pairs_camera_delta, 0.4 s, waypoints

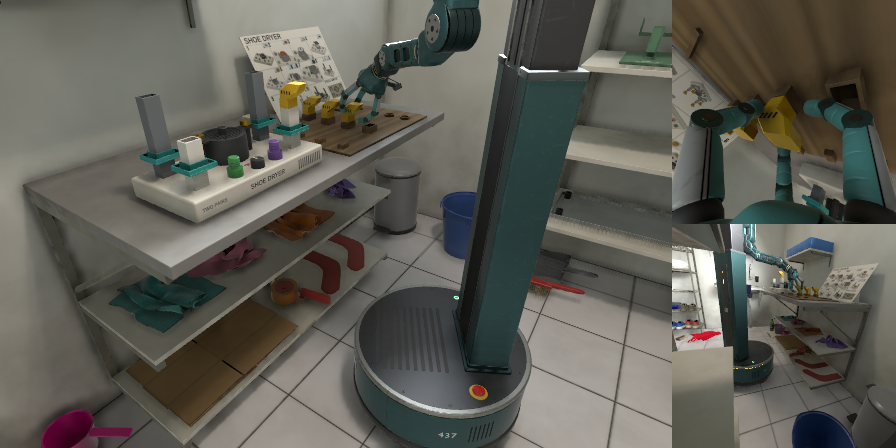R 55 -352 1270, -47 58 67, -16 68 -71, 55, tips 0 -36 152, 31 18 152, -31 18 153. Base. Camera 1199, -2 -86 -50

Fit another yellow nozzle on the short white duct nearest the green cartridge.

position x=-1 y=+2 z=+1 rotation rx=+0.1 ry=+0.0 rz=+0.0 grip=-8 thumb thumb_x=+0 thumb_y=+6 thumb_z=+0 index index_x=-5 index_y=-3 index_z=+0 middle middle_x=+5 middle_y=-3 middle_z=+0 | base forward=+0 left=+0 turn_left=+0.0
